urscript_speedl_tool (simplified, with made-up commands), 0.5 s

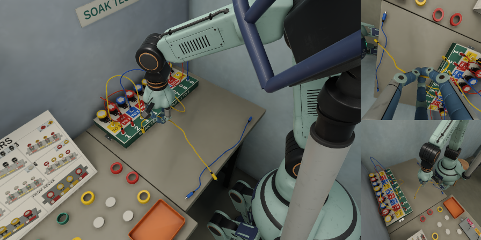R -76 586 509, -1 100 0, -65 -1 76, 0, tips 0 -4 149, 5 4 149, -5 5 149. Base. Camera 781, -2 76 65, 100 3 0

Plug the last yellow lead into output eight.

speedl(in_tool([-0.029, 0.019, -0.061, 0.00, 0.00, -0.23]), a=5)
rq_move(224)
set_thumb([0.000, 0.000, 0.000])
set_index([0.000, 0.000, 0.000])
set_middle([0.000, 0.000, 0.000])
set_base([0.000, 0.000, 0.000])
